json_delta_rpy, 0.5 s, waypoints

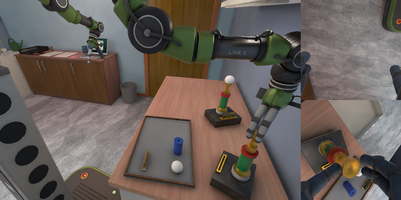R 196 -736 220, -46 20 -87, -79 35 50, 32, tips 0 -25 145, 12 24 146, -12 24 146. L 632 290 223, 0 0 -100, -100 0 0, 126, tips 0 75 145, 12 -74 147, -12 -74 147. Base. Camera -232 -612 535, 77 39 -50, 44 -90 -2

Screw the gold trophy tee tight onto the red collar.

{"right": {"position": {"x": -0.9, "y": 2.5, "z": 0.2}, "rotation": {"roll": 0.3, "pitch": 0.0, "yaw": 69.5}, "grip": 0.29, "thumb": {"thumb_x": 0.0, "thumb_y": -2.2, "thumb_z": 1.0}, "index": {"index_x": 0.0, "index_y": 2.0, "index_z": 0.0}, "middle": {"middle_x": 0.0, "middle_y": 1.1, "middle_z": 0.0}}, "left": {"position": {"x": -0.2, "y": 0.1, "z": 0.1}, "rotation": {"roll": -0.1, "pitch": -0.1, "yaw": 0.0}}}
